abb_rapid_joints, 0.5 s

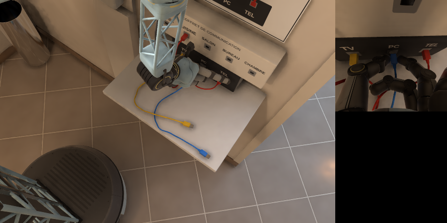R joints 35 76 4 109 -18 -51 78, 701 -296 939, 74 -14 -65, -13 -99 7, 13, tips 0 -13 175, 30 126 156, 0 23 177, -30 -26 120. Torso joints 859. Camera 163 -539 1780, 35 24 -91, 60 -80 2
MoveAbsJ [34.8,75.6,4.5,108.5,-18.2,-51.4,77.7], vmax, fine, tool0;
g_MoveTo 12.9;
Set_thumb [0.0,-12.8,175.0];
Set_index [30.3,125.6,155.9];
Set_middle [0.0,23.4,177.2];
Set_ring [-30.3,-25.5,119.6];
Set_torso [859.0];

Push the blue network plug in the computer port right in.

MoveAbsJ [34.8,75.6,4.5,108.4,-18.1,-51.4,77.7], vmax, fine, tool0;
g_MoveTo 24.8;
Set_thumb [0.0,-19.1,175.4];
Set_index [30.3,126.7,155.0];
Set_middle [0.0,28.8,178.2];
Set_ring [-30.3,-25.7,120.3];
